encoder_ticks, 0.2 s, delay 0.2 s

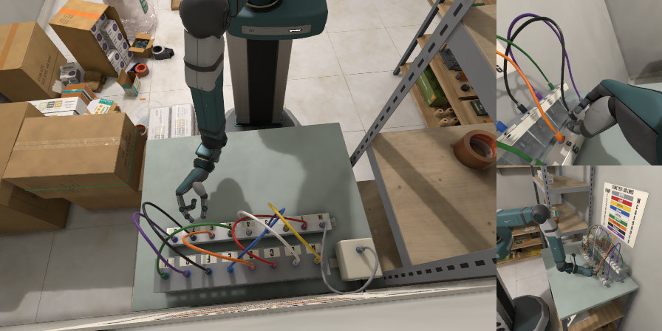R joints 20 73 100 -68 78, 676 -182 71, 89 31 -34, 33 -95 0, 9, tips 15 30 124, 15 64 125, 6 44 74. Torso joints 707. Base. Camera 884 -10 827, -44 -3 -90, -1 100 -3
2272,2876,3189,1280,2930,9,15,30,124,15,64,125,6,44,74,707,0,0,2048

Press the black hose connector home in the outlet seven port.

2276,2912,3083,1352,2931,9,15,29,124,15,64,125,6,44,74,707,0,0,2048
